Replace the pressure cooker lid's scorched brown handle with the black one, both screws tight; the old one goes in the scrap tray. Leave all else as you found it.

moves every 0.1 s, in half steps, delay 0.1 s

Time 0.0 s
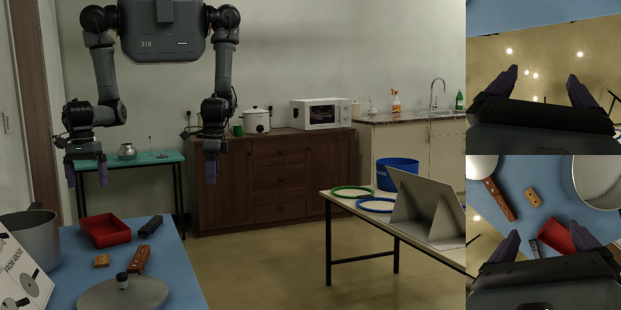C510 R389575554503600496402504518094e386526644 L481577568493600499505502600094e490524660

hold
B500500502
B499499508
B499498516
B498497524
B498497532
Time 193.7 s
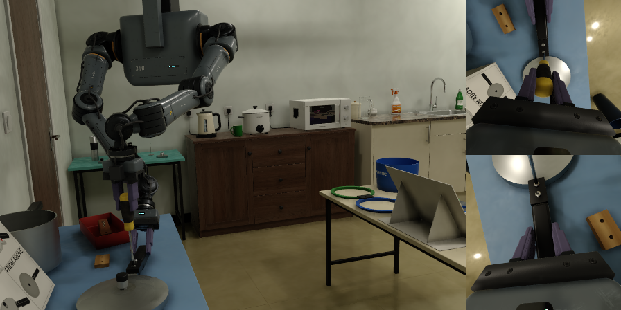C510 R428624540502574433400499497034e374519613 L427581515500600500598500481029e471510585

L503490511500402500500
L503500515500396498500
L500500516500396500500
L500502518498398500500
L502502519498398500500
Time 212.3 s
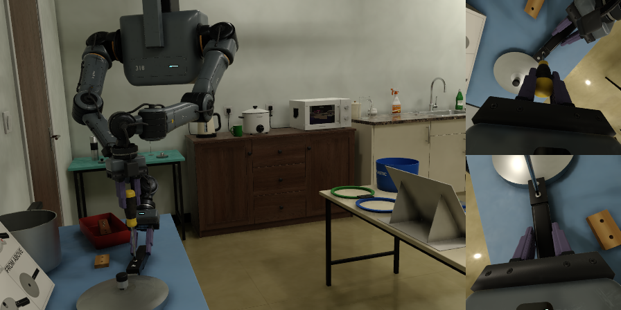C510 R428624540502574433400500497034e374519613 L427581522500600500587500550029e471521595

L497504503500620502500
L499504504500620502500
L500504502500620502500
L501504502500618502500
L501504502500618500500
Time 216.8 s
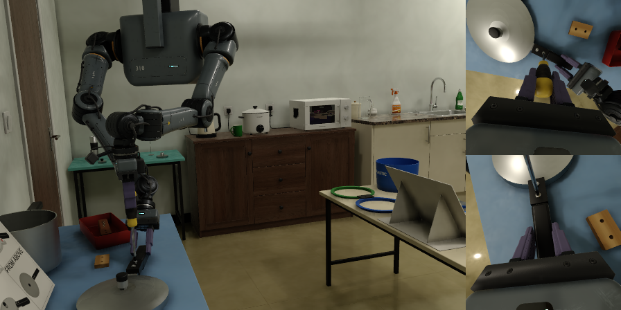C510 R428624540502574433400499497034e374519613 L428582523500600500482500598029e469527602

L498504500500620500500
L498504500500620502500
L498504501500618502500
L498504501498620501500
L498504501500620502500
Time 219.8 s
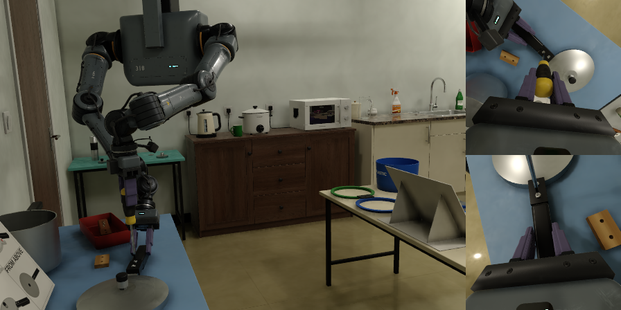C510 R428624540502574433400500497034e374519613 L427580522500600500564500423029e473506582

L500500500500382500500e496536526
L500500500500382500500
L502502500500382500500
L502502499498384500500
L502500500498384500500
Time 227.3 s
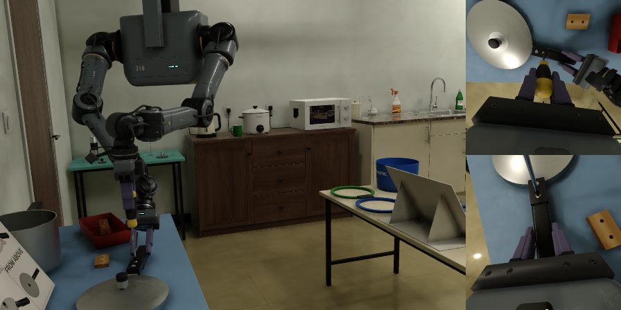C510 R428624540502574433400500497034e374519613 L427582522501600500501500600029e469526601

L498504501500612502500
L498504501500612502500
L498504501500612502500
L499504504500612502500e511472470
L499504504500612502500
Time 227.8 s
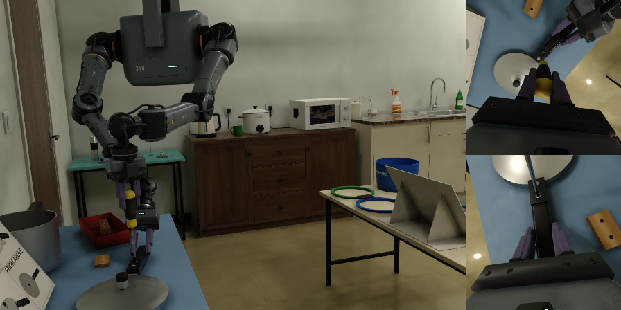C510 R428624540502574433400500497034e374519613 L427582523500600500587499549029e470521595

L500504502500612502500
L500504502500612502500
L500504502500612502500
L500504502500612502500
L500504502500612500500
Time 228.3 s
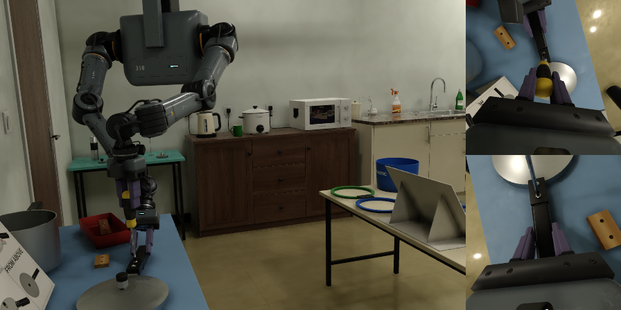C510 R428624540502574433400500497034e374519613 L427582523500600500585500448029e473512586

L500504502500610500500
L502502500500594500500
L501488502500518500500
L500474502500434500500
L498482500500396500500
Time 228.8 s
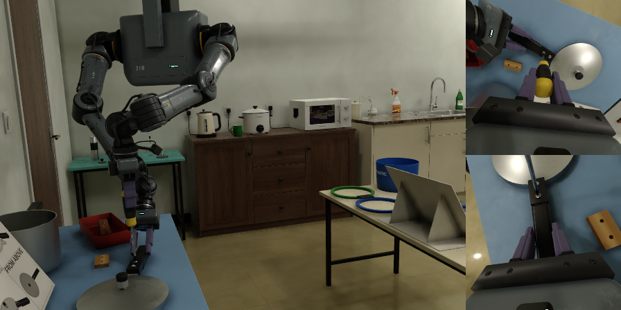C510 R428624540502574433400500497034e374519613 L427580523500600501544500410029e474506582

L497498497500390500500
L499506498500390500500
L500506498500390500500
L500504498498390500500
L500502500498390500500
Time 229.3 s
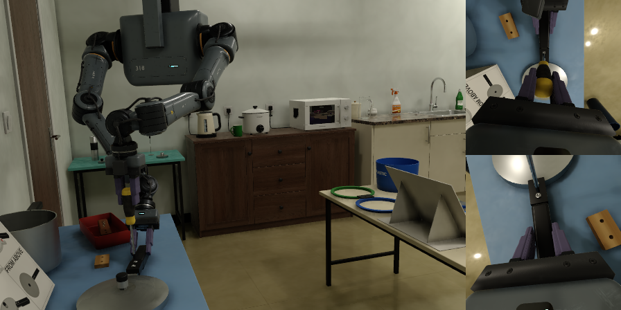C510 R428624540502574433400500497034e374519613 L427580522500600500600500504029e472514588

L502502500500390500500
L502500500500390500500
L502500500498392500500
L500502502498392500500
L500502500500392500500
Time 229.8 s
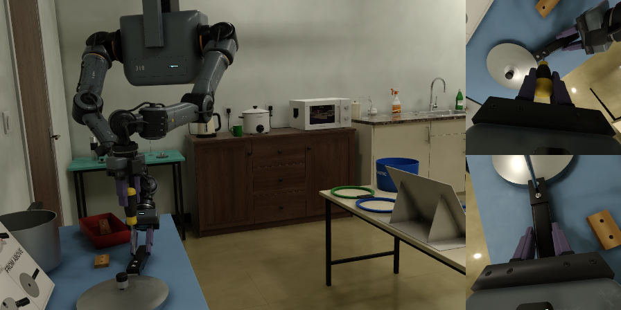C510 R428624540502574433400500497034e374519613 L427580522500600500555500584029e470522596

L502500500500392500500
L501500502498390500500
L500500502498398500500
L500502500500438498500
L500504500500480498500
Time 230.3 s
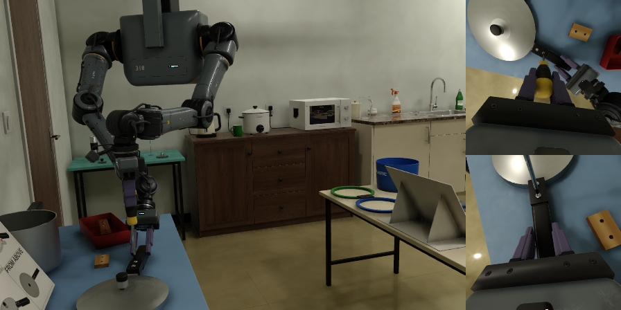C510 R428624540502574433400500497034e374519613 L428580523500600500461500592029e469527603

L500510500500498500500
L502514500
hold
hold
L500506500500544500500
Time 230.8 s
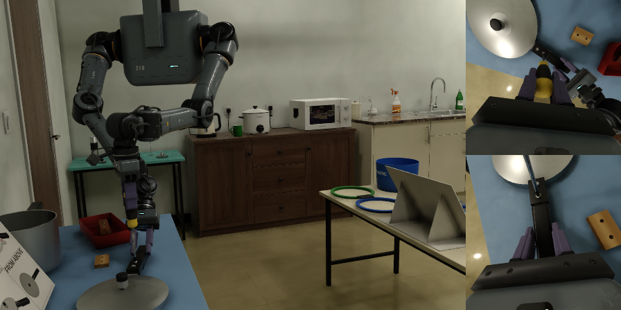C510 R428624540502574433400500497034e374519613 L428582523500600500458500591029e469527602

L500508500500588500500
L500508502498604500500
L500508502498606500500
L500508500500606502500
L500508500500606502500
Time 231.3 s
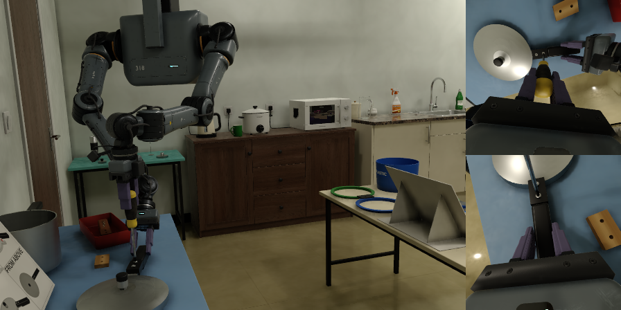C510 R428624540502574433400500497034e374519613 L427582522500600500537500593029e470525600

L500508502498606501500
L500508502498606501500
L500508502498608501500e514472468
L498508501498608501500e515468464
L500508502498606501500
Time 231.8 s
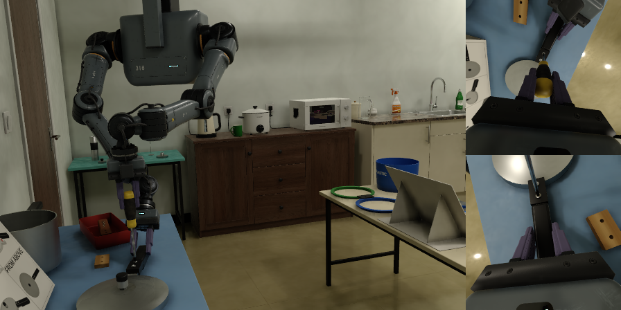C510 R428624540502574433400500497034e374519613 L427582522500600501598500519029e471519593

L500508502498600501500
L500508502498564501500
L501508502500524502500
hold
hold
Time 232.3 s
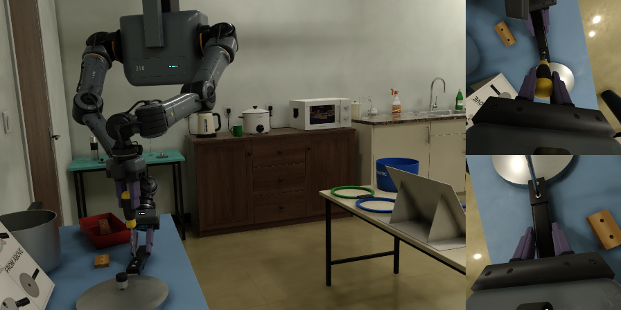C510 R428624540501574433400500497034e374519613 L427582522500600501593501464029e473513587

L500508502498540500500
L498508501498576500500
L500508502500588500500
L499508504500584500500
L501508504498556501500
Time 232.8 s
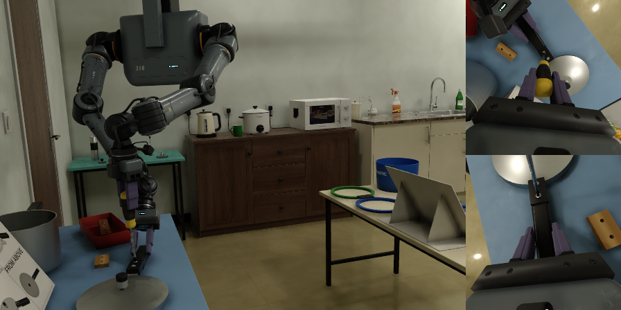C510 R428624540501574433400500497034e374519613 L427582522500600501565501424029e473508584

hold
L501508502500508500500
hold
hold
L501508504498496500500
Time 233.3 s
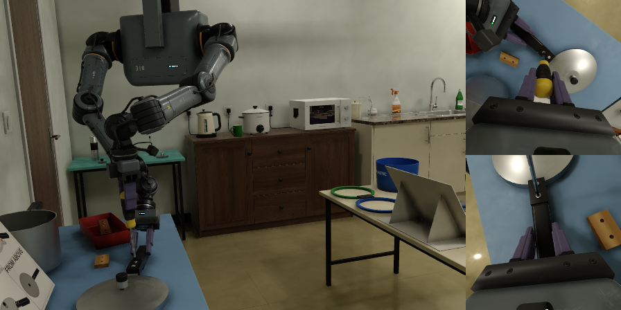C510 R428624540501574433400500497034e374519613 L427582522500600501553501415029e473507583

R500502502500498500522 L501504502498488500500
L501486502500488500500
L501464502500494502500
L493452504497494503500e492506506
L486452505493490504500e476532529
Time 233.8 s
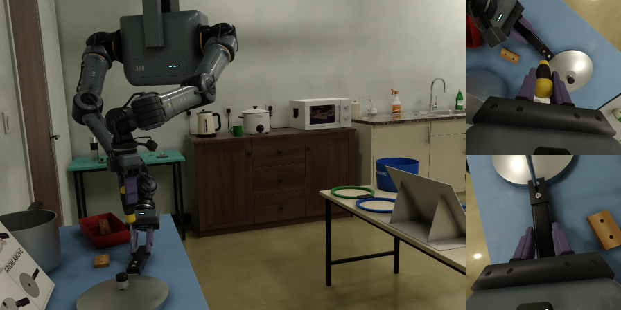C510 R428624540502574433400500497039e374519613 L427577523499600499559500419029e473508583

L481456510488482507500e459560560
L477462517480466514500e456580588
R500496502 L473466526474454521500e475586603
R500478516 L466462531473446526500e506586602
R497458530502502499500 L459454531471442534500e540576588
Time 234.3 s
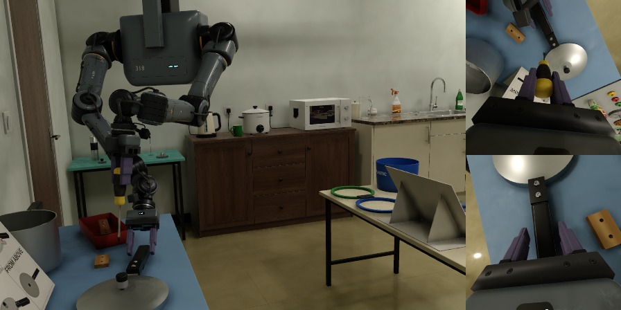C510 R428623541502574433400500497056e374519613 L421566527489597481580498441029e465524601

R480450540506508493500 L453452532471442542500e572560561
R462454546509516488500 L451452531472446547500e599544532
R432470543518528478500 L451450533476450550500e617524508
R406488539526540469500 L452450536477452552500e630500482
R393496536529546464500 L455454534480458555500e625476458
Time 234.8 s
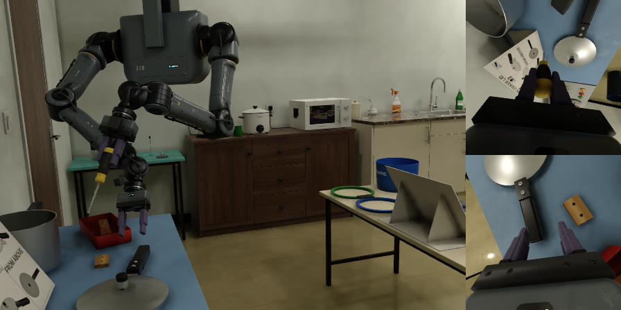C510 R413612554502582443403515518056e346515616 L407551537470577444595530491029e493538613

R395496534529546464500 L461460532483466552500e608454438
R408482525530540462500 L472468524488474540500e572448439
R423460512529532458500 L484480515493484529500e542458455
R449430492525520455500 L490490508496492516500e520476476
R475404475520510451500 Le506492491
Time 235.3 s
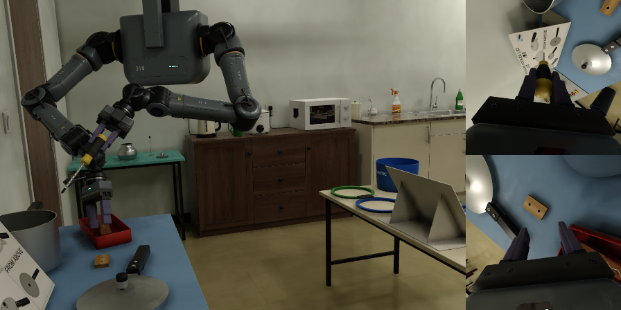C510 R392606559516591462423536553056e326514628 L401544543460560431580559505029e509528601

R491386463519504449500
R493382461519500449500 L500500498500500500500
R493378459517498448500
R493376461515500448500
R493376461517500448500
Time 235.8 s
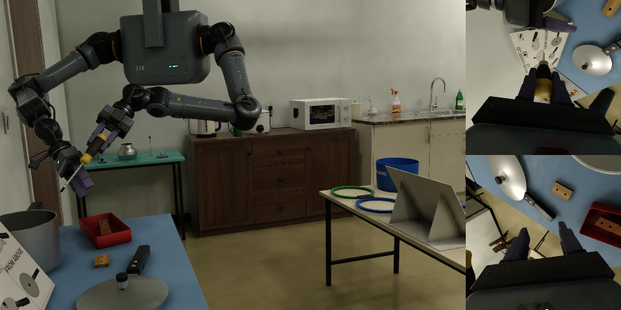C510 R389574550557578475447558562056e314503630 L401543543460560431580560506029e510528600

R493376459517498448500
R493386461513500454500
R493402469512500460500
R496434481509500471500
R498468489503500486500
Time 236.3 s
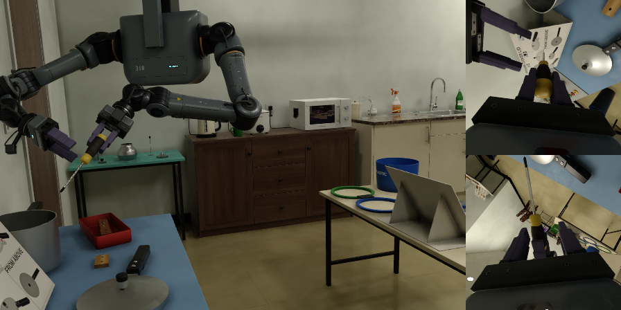C510 R386544540584551483475566570056e314497626 L401544543460560430580560506029e509528600

R501488496501500494500
R500496498
hold
hold
R508506500
R517512496
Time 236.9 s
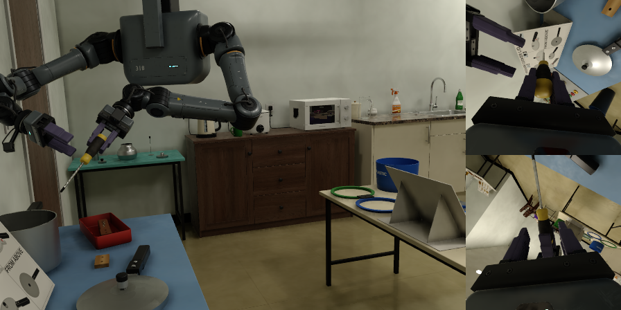C510 R386541539587547483477567571056e314496625 L401544543460560430580560506029e509528600

R532518493
R543524492
R545526492
R540522495
R524514495
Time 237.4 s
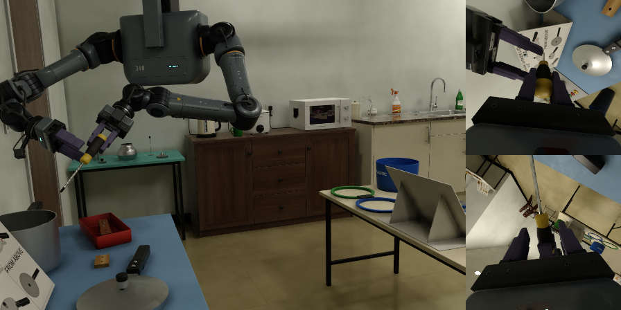C510 R395547538587547484477567571056e319499622 L401544543460560430580560506029e509528600

R511508498
R502502499 L500500500
hold
hold
R500500500500500500460
R500500500500500500460
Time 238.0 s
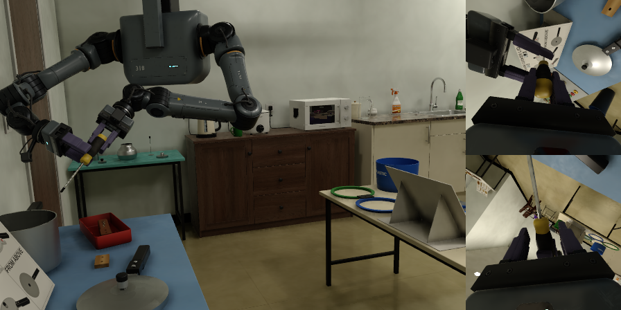C510 R399549537586547483477567571056e321501621 L401544543460560430580560506029e510528600

R500500500500500500460
hold
R500500500500500500460
R500500502500500500468
hold
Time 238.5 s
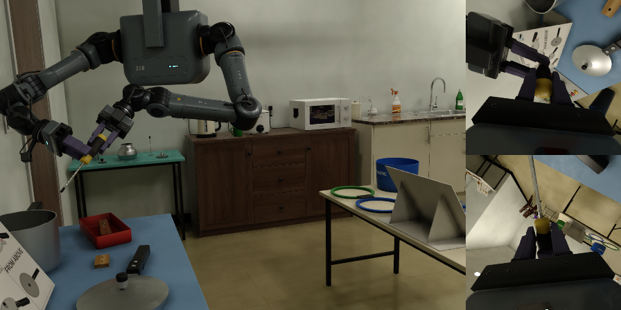C510 R399549537586547483477567571031e321501621 L401544543460560431580560506029e510528600

hold
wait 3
L500498498500500502519
hold
hold
R500502500500498500500
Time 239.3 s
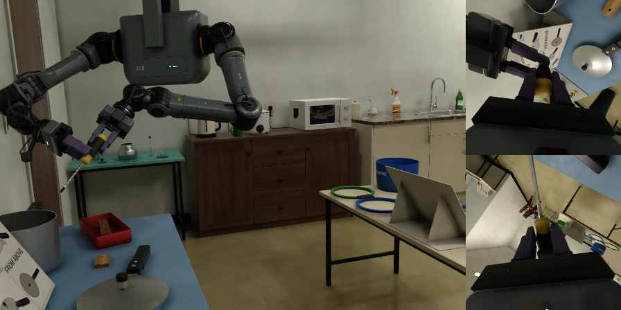C510 R399548537586547483477566571031e321501621 L401544543460560431580560506029e510528600

hold
hold
R500498500 L504496507
L510486519
L520468538
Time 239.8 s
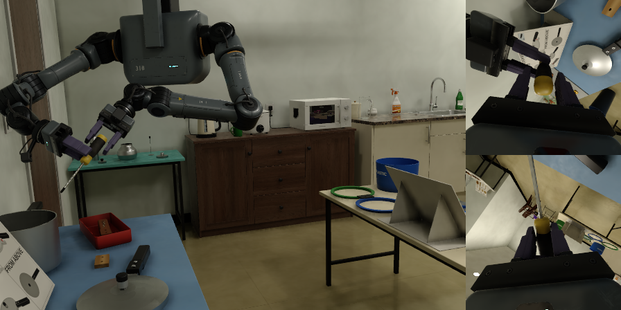C510 R399549537586548484477566571031e321501621 L402543544460560431580560506048e510528600

R498498500 L531450559
R481492502 L534448562
R450484502 L527462548
R430478500 L514478526
R432478500 L504490509
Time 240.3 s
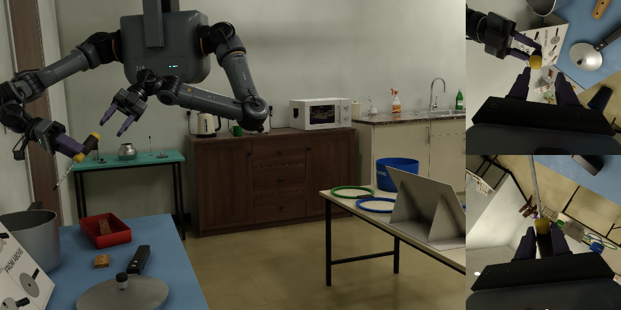C510 R392546538586548484477566571031e319499622 L409531557459560431579561505048e516529604

R454484501
R481494502
hold
hold
hold
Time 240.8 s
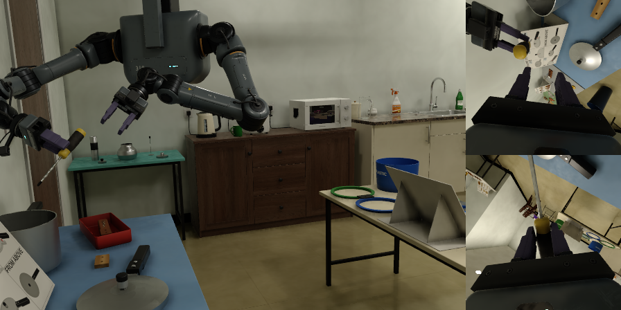C510 R384544538586548484477566571031e315495623 L409531557460560431580560506048e516529604

hold
B500500503
B499499509
B499498515
B499498521
B499497528
B499497534
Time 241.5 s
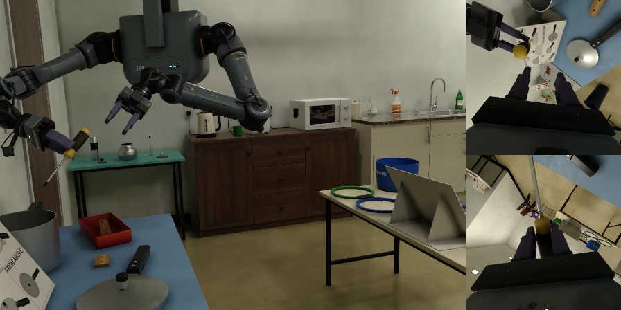C510 R389544536587548488474566570031e317495619 L414531557463560429579560509048e518529608

B499496539
B499496545
B498495550
B498495555
B498494560
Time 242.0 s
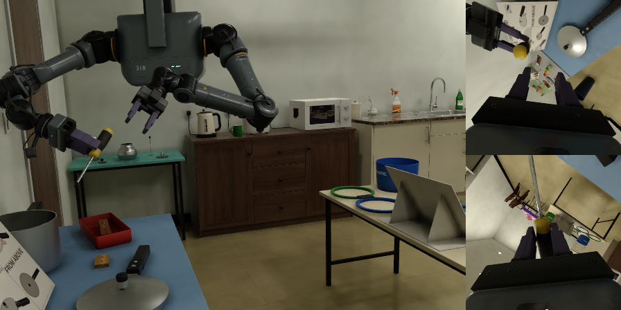C510 R410544532588547502463566565031e326495602 L431531556474560424577560521048e526529624

B498494564
B497493567
B497493571
B498493575
B498492577
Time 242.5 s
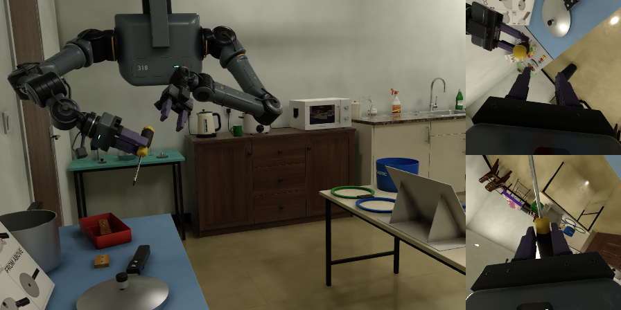C510 R442544532585547523448566554031e344495579 L457531561494560420569560540048e532529650

B497492580
B497492582
R500500500 B497492582
B498492583
B498492584
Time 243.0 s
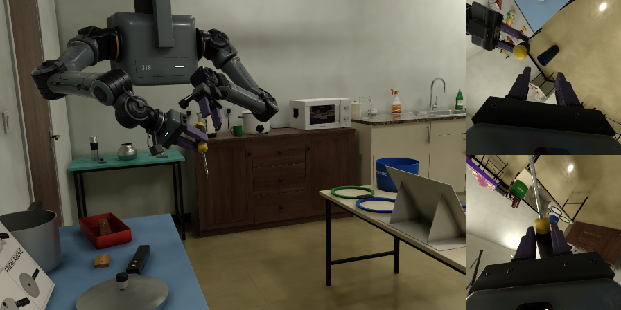C510 R482544543574547548434566535031e373495557 L486531574519560422554560559048e531529682

B497492584
B497492583
B497492582
B497492581
B497492579
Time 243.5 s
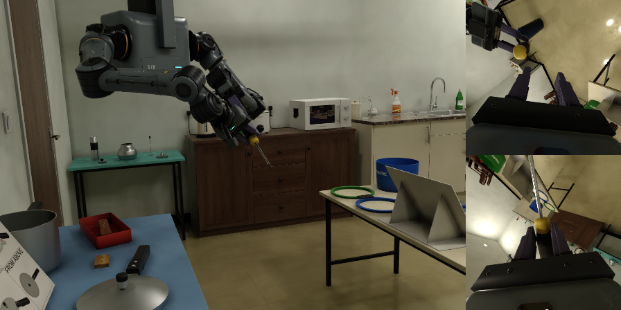C510 R517544566555547569426566513031e410495546 L511531598542560432532560573048e520529714

B498492576
B498493573
B498493570
B498493566
B498494562
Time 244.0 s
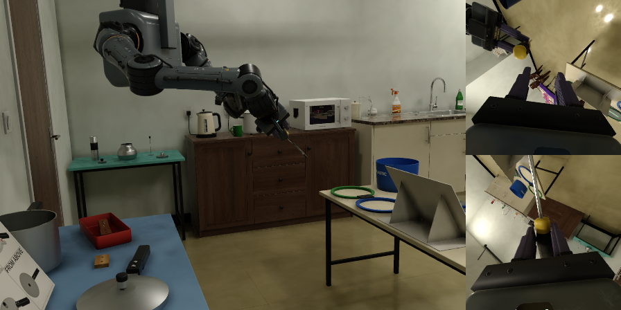C510 R541544596533547582426566491031e444495546 L526531625560560447510560579048e501529739

B498495557
B498495553
B498495548
B498496543
B499497537
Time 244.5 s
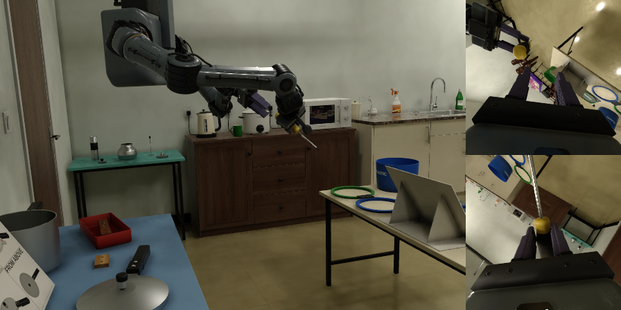C510 R552544622514548587429566475031e468495552 L532531647570560461493560579048e483529753

B499497531
B499497525
B499498519
B499499512
B500500506
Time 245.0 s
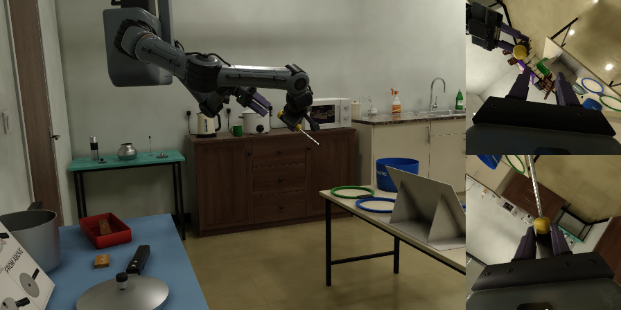C510 R556544636505548588433566468031e480495557 L533531659574560469484560578048e472529759

hold
hold
hold
hold
hold
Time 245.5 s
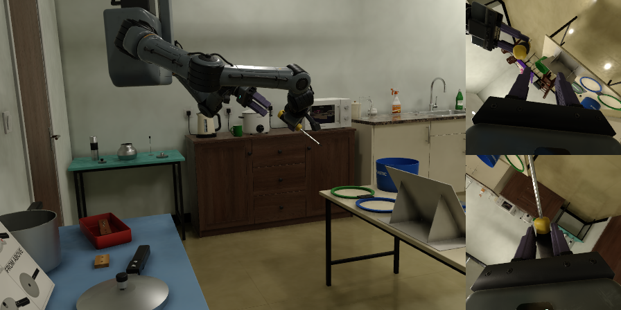C510 R556544638504548588433566467031e482495558 L533531660574560470483560578048e472529759

hold
R502498499
R507496498500502500500
R513494497498504500500
R520492493498504500500
R527488490498506500500e510496511
R532484487496508499500e509498513
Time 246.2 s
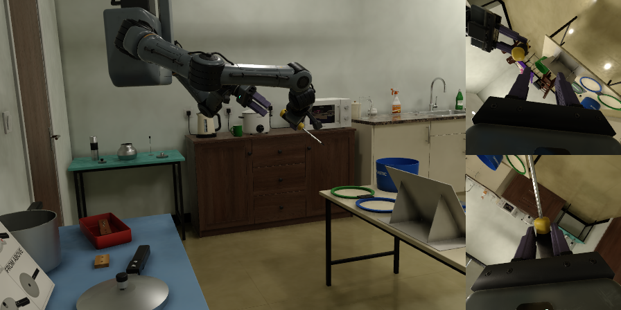C510 R559543637506548587432566468031e483494559 L533531660574560470483560578048e472529759

R535482482496510499500e512496511
R541478477496510499500e514490512
R546474470496512499500e516486512
R550470463494516501500e516482512
R557468442492522500500e513480507
